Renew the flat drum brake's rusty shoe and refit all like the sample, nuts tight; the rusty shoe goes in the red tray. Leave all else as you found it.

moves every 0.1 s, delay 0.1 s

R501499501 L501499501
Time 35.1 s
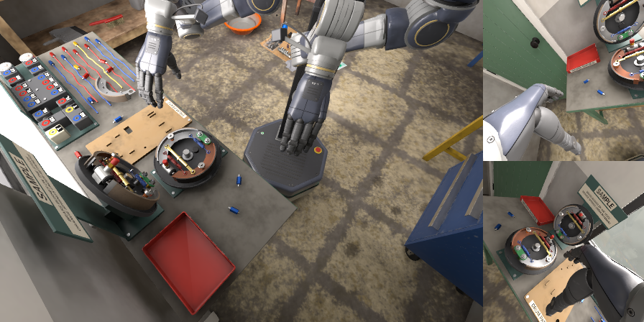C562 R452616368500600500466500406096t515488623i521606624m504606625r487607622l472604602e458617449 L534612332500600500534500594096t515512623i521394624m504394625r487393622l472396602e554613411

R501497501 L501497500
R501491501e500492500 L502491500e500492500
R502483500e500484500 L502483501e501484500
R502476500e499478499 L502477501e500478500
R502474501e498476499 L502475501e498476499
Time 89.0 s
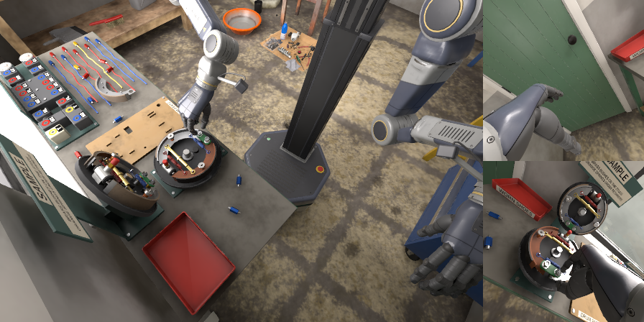C562 R472641353497600497430496428008t514532624i515565626m507544574r490541566l478540559e453583442 L593619262483596476556529577096t515512623i521394624m504394625r487393622l472396602e614630348

R502500486i501495499e496500484
R493499490
R487499496i500499500
R486499504
R487500510
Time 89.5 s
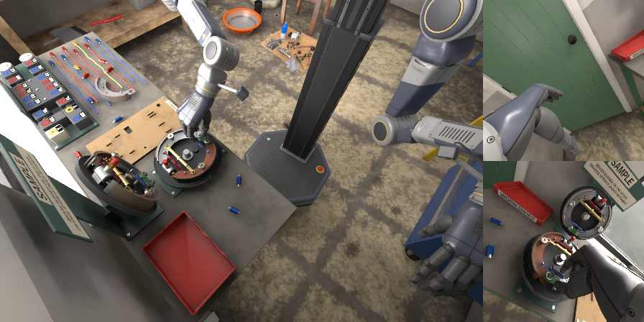C562 R472641347498600497431496428009t516529625i516562625m507544574r490541566l478540559e452584436 L593619261483596476556529577096t515512623i521394624m504394625r487393622l472396602e614630348

R492501515t495503499
R497500516t492506498
R505500512t493507498
R513500506t499502499
R516499498
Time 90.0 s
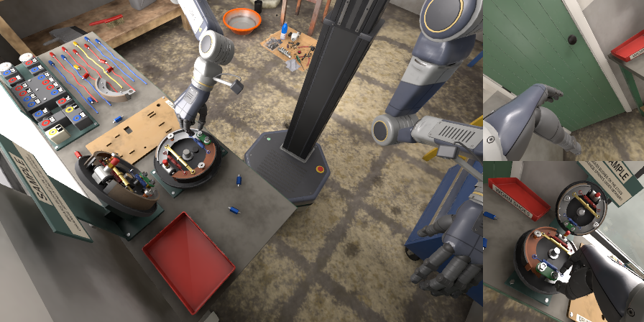C562 R469641353497600497431496428006t514532624i515562625m507544574r490541566l478540559e454583443 L593619262483596476556529577096t515512623i521394624m504394625r487393622l472396602e614630348

R513499492t502499500e497504483
R509500487
R502500486
R493499490
R488499496
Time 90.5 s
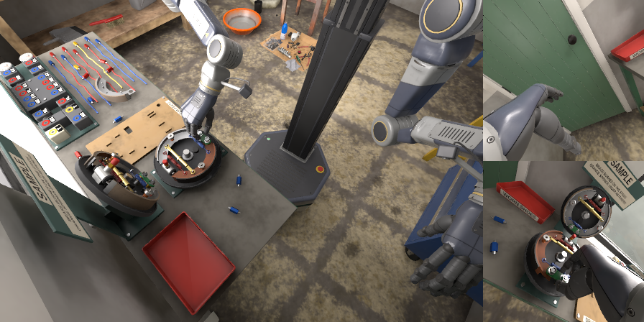C562 R474641348497600497431496428007t515531624i515563625m507544574r490541566l478540559e453585436 L593619261483596476556529577096t515512623i521394624m504394625r487393622l472396602e614630348

R486499504
R487499510t499501500
R491500515
R497501517t492505499e502494516
R506500512t494507499
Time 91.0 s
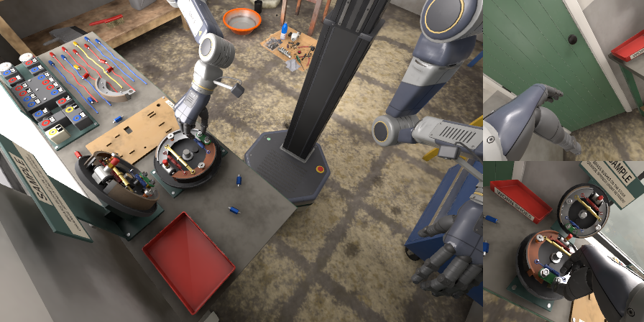C562 R469641350497600497431496428012t519526625i515562625m507544574r490541566l478540559e453583441 L594619261483596476556530578096t515512623i521394624m504394625r487393622l472396602e614630348

R513500506t499502500
R515499498t501500500
R513499491
R509500487
R502500486
